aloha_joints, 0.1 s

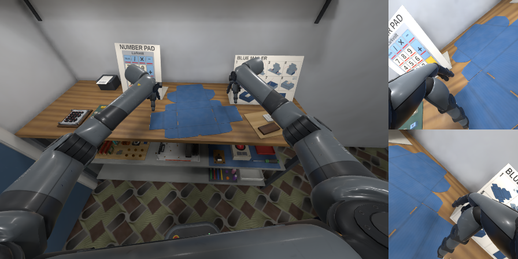R joints 57 41 -37 60 50 -67 21, 761 -302 975, -10 1 -100, 100 0 -10, 70, tips 17 -13 122, 29 103 124, 6 44 75, -13 40 67. L joints 58 31 -43 68 42 -72 34, 744 156 970, -10 2 -99, -99 7 10, 96, tips 17 13 122, 29 -106 124, 6 -106 125, -13 -40 67. Torso joints 683. Base. Head -6 49. Camera 126 -8 1434, 65 -7 -76, -10 -100 0
[1.011, 0.547, -0.745, 1.192, 0.728, -1.258, 0.593, 1.00, 0.017, 0.013, 0.122, 0.029, -0.106, 0.124, 0.006, -0.106, 0.125, -0.013, -0.040, 0.067, 0.990, 0.712, -0.652, 1.052, 0.875, -1.171, 0.374, 0.73, 0.017, -0.013, 0.122, 0.029, 0.103, 0.124, 0.006, 0.044, 0.075, -0.013, 0.040, 0.067, 0.683, 0.000, 0.000, 0.000, -0.100, 0.862]

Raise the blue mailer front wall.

[1.006, 0.488, -0.777, 1.058, 0.711, -1.152, 0.565, 0.98, 0.017, 0.009, 0.124, 0.029, -0.104, 0.125, 0.006, -0.104, 0.125, -0.013, -0.040, 0.068, 0.980, 0.652, -0.682, 0.942, 0.853, -1.079, 0.347, 0.67, 0.017, -0.010, 0.123, 0.029, 0.101, 0.125, 0.006, 0.044, 0.076, -0.013, 0.041, 0.067, 0.683, 0.000, 0.000, 0.000, -0.102, 0.862]
